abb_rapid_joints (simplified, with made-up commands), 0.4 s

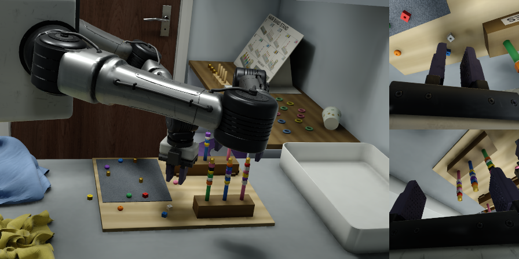R joints 84 45 -93 110 83 -85 20, 491 -199 246, 0 0 -100, -70 71 0, 94. L joints 66 9 -98 99 65 -83 -37, 393 -60 106, 0 0 -100, 76 -65 0, 24. Torso joints 409. Base. Camera -179 -1295 831, 41 82 -39, 91 -40 11
T_ROB_R: MoveAbsJ [83.7,45.2,-92.9,109.5,83.0,-84.5,20.0], v10, fine, tool0;
T_ROB_R: g_MoveTo 94.0;
T_ROB_L: MoveAbsJ [66.4,8.9,-98.0,98.8,64.8,-82.9,-37.4], v10, fine, tool0;
T_ROB_L: g_MoveTo 23.7;
Set_torso [409.1];
Set_base [0.0,0.0,0.0];

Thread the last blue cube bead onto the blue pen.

T_ROB_R: MoveAbsJ [83.7,45.2,-92.9,109.5,83.0,-84.5,20.1], v10, fine, tool0;
T_ROB_L: MoveAbsJ [62.7,2.7,-101.4,95.5,61.2,-81.3,-38.7], v200, fine, tool0;
Set_base [0.0,-0.1,0.0];
